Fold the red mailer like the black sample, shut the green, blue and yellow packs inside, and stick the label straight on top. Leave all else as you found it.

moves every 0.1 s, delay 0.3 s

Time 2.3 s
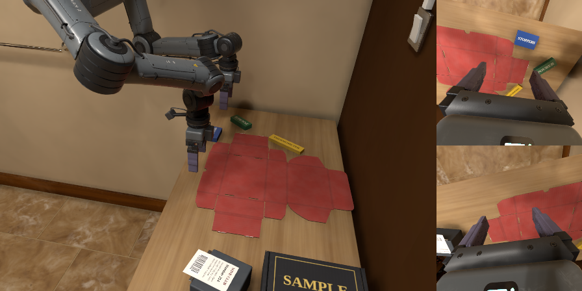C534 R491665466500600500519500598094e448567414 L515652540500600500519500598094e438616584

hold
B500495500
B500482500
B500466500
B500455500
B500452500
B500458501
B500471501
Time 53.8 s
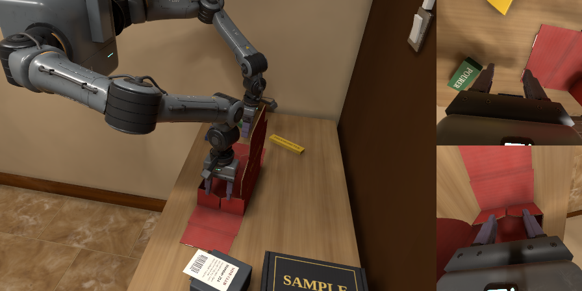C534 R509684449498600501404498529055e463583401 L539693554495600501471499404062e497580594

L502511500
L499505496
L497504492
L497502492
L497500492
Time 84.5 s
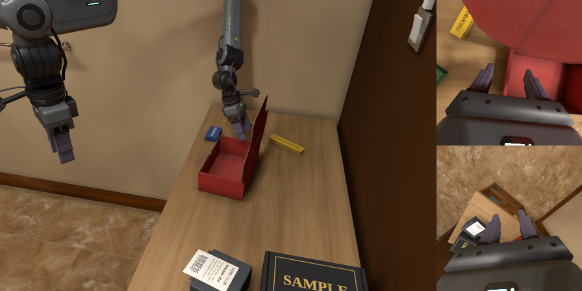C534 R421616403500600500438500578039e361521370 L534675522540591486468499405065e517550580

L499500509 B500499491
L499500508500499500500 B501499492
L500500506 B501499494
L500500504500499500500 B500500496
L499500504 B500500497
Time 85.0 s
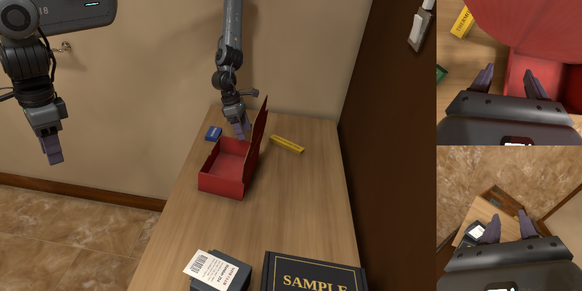C534 R416616402500600500441500581039e355521371 L534675522541590486468500405065e517550579

L500500503500499500500
L500500500
hold
hold
hold
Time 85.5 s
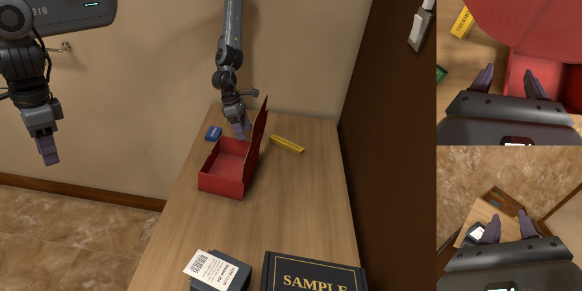C534 R415616401500600500442500582039e353521371 L534675522541590486468500405065e518549578

L499499521501503501500
L498498543501507502500
L497497555501508503500
L499496552501509503500e477483534
Re500499500 L500497549501509503500e481481525
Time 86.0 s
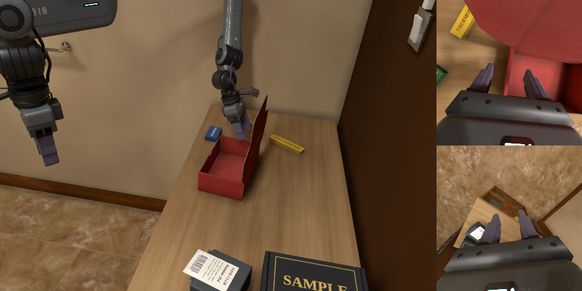C534 R415616401500600500442500582039e353521371 L534675524540591486467500406065e516548581

L499499551502509503500e484483519
L501504551503511503500
L505508548503514504500
L507512548504516505500
L508516547504517505500
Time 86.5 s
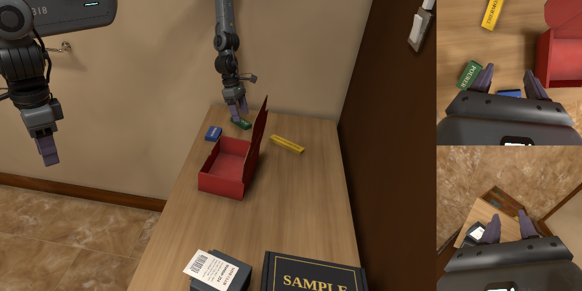C534 R415616401500600500442500582039e353520371 L531673554531593482451500413065e504539597

L507524539504517504500
L505530528505516504500
L503521513503510502500
L501507504
hold
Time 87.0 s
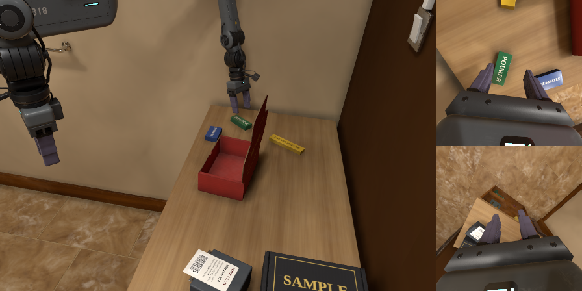C534 R415616401500600500442500582039e353520371 L534681579518597481427500431065e505540596

hold
hold
hold
hold
L501500500
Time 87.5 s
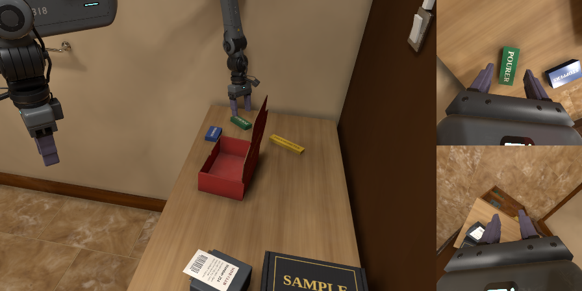C534 R415616401500600500442500582039e354520371 L535687583514597482422500438065e508545593

hold
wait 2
L501513499
L502527499e507527485
L501530499
L498526502
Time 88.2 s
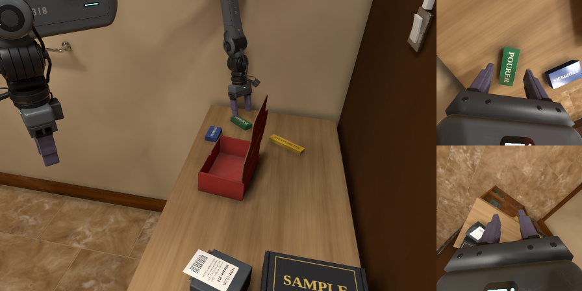C534 R415616401500600500442500582039e353520371 L535687583515597482422500438065e508545592

L500514499500500500500
hold
hold
hold
hold
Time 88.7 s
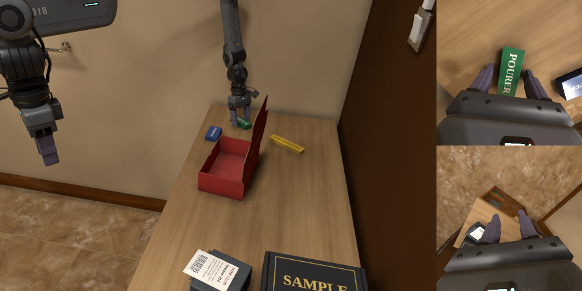C534 R415616401500600500442500582039e354520371 L535699582514597482422500438065e511557586

hold
L500500501500500500469
hold
L500500500
hold
hold
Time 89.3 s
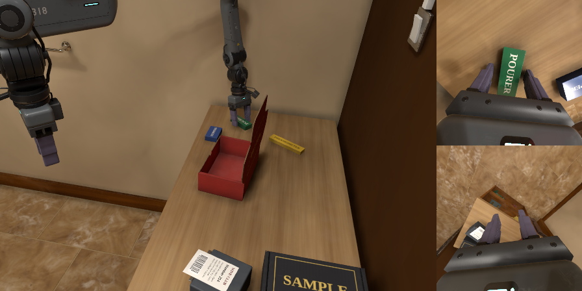C534 R415616401500600500442500582039e353520371 L536699583514597482422500438065e511557586

hold
hold
L500500500500500500495
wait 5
L500477500
L500456498500498500500
L498452488500491500500
L493461472500484500500
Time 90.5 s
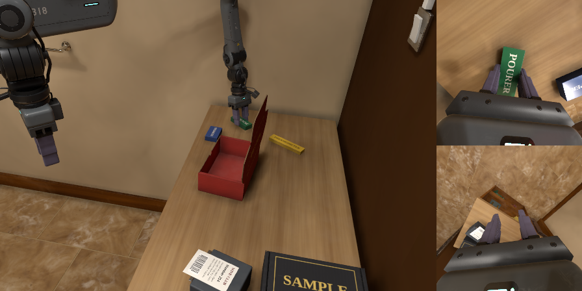C534 R415616401500600500442500582039e353520371 L536699583514597482422500438039e511557586

L490471459500478501500
L490479455499475501500
L489486453500478500500
L487491451500484500500
L487496449500491500500
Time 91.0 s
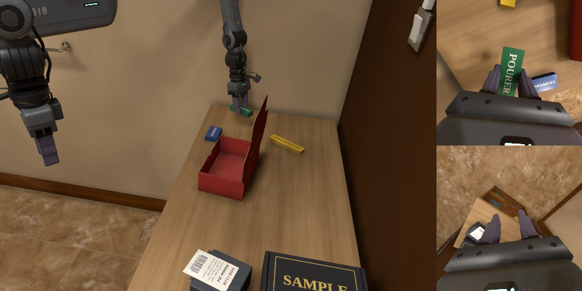C534 R415616401500600500442500582039e353520371 L533678572518597486438500422039e505537596

L488500450500496500500
L488501449500497500500
L488501449
L488501449500498500500
L487501449500498500500e516522470
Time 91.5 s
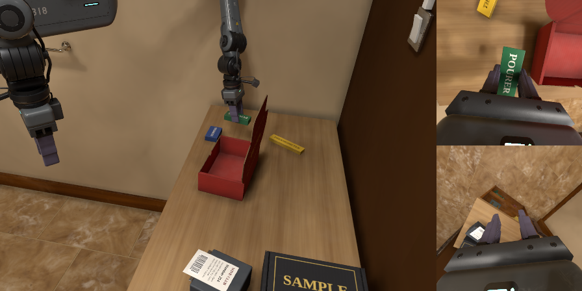C534 R415616401500600500442500582039e354520371 L527674545521597491460500408039e508541592

L487501449500498500500e516522464
L489501449500497500500
L488502450
L487502450500498500500
L488501449500497500500
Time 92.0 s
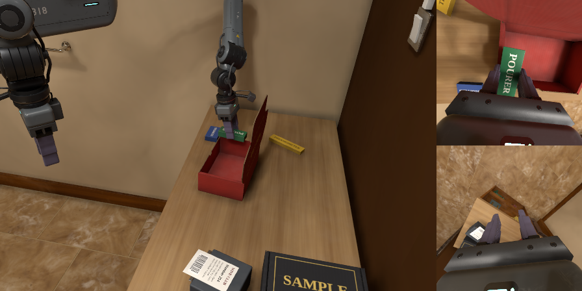C534 R415616401500600500442500582039e354520371 L521674516521597492464500407039e517554577

L489500452
L492500471500499500500
hold
hold
L501500501
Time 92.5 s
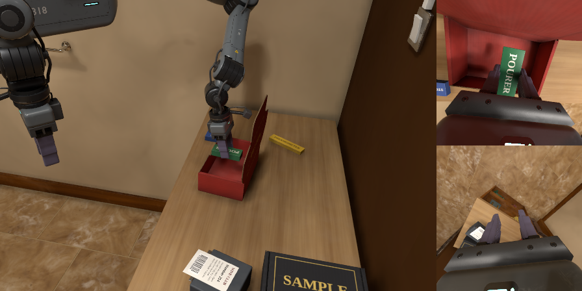C534 R415616401500600500442500582039e354520371 L516675488522597493469500405039e523566554

L500503499
L499515499
L498527498e497511489
L498532498
L500531499
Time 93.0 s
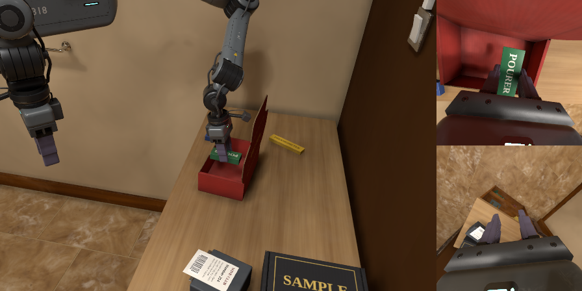C534 R415616401500600500442500582039e354520371 L515675486522597493469500405039e523567551

L500531501
L499529500
L500521500
L500512500
L500505500
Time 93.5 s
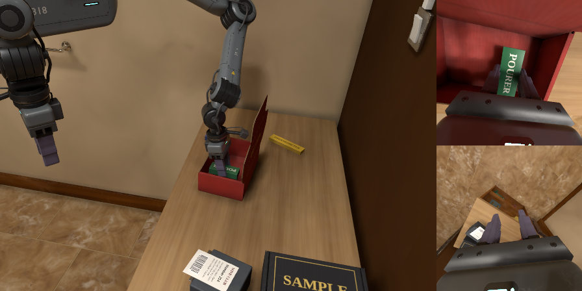C534 R415616401500600500442500582039e354520371 L515692485522597493469500405039e520575546

hold
hold
L501500500500500500514
hold
hold
hold
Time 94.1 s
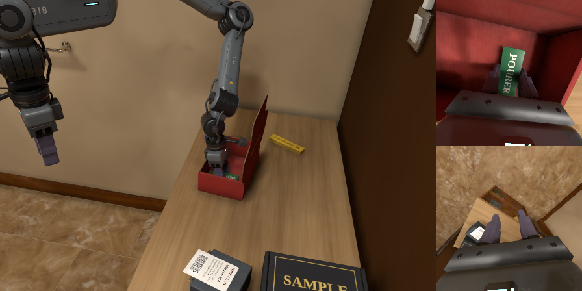C534 R415616401500600500442500582039e354520371 L514699485522597493469500405039e518578544

hold
hold
L500476500
L500453501
L503446507500499500500
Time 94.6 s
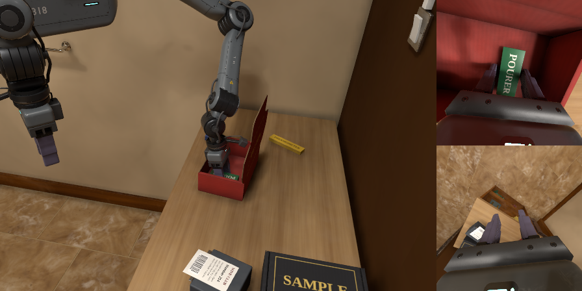C534 R415616401500600500442500582039e354520371 L515699485522597493469500405053e518578544

L504453517500496501500
L508470533501492502500
L512487547501490502500
L514496554500488503500
L514498556500488503500
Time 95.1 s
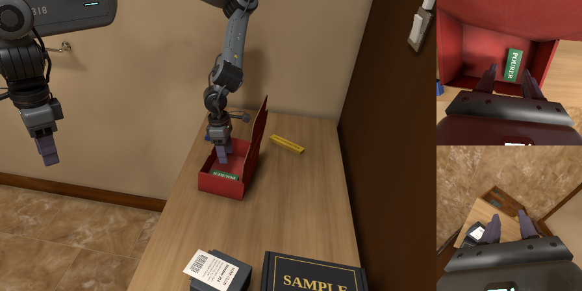C534 R415616401500600500442500582039e353520371 L516676490521597493473499404053e522568554

L514498554500488502500
L513498553500488502500
L514498554500488502500
L515498554501487502500
L514499554501488503500
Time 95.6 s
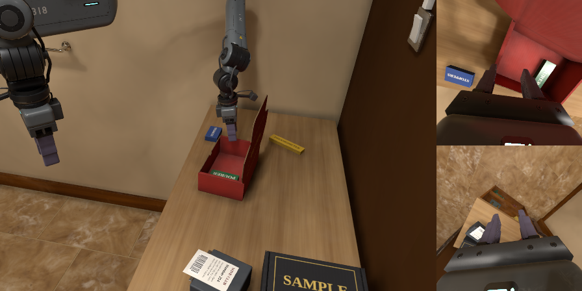C534 R415616401500600500442500582039e353520371 L523674520518598498496499400053e518555576

L511499552500487503500
L501502546499479503500
L489505536497472505500
L476509521496467505500
L466512509496464505500
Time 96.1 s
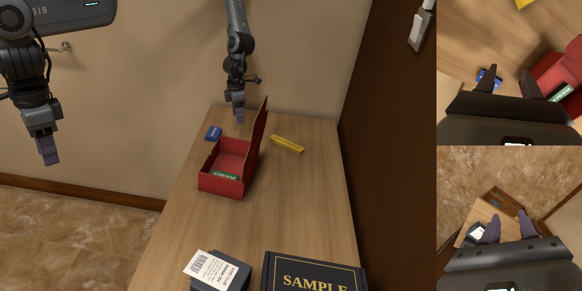C534 R415616401500600500442500582039e353520371 L528673550513599503522500402053e510543590

L461513502496463506500
L463514501496462506500
L471522501495462505500
L480527500495465504500
L490518500497479503500
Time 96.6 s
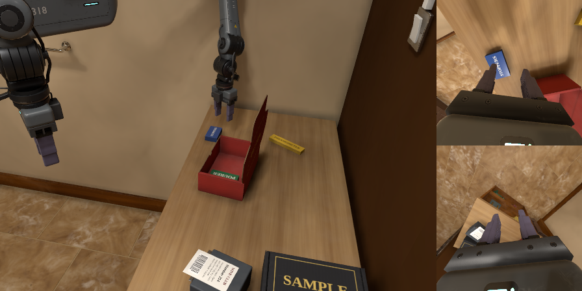C534 R415616401500600500442500582039e354520371 L512679557502600500577498437053e508541592

L497506500499493501500
hold
hold
L500503500500499500523
L500507500500498500500
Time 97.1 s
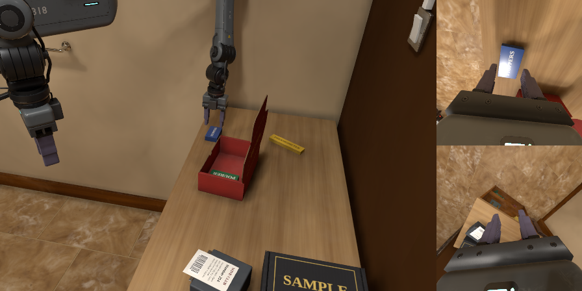C534 R415616401500600500442500582039e354520371 L505687557498600494596500473053e510547590

L499509500500498500500
L499509500500498500500
L499512500500497500500
L499515500
L499519500
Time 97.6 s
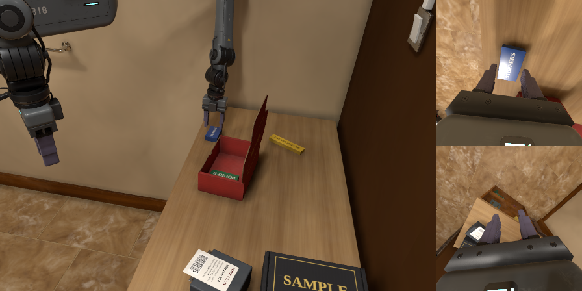C534 R415616401500600500442500582039e354520371 L504690557498600494597500476058e510549589

L500520500
L500512500
L500504500
hold
hold
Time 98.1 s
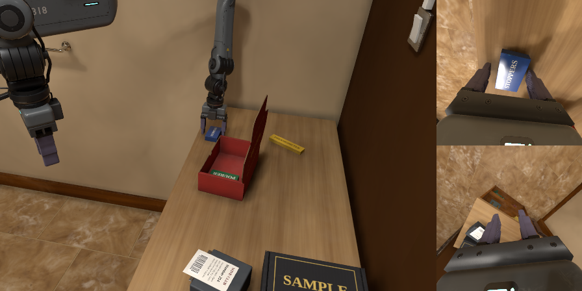C534 R415616401500600500442500582039e354520371 L504700557498600493598500478076e511557585

L500499500500499500469
L500499500
hold
hold
hold
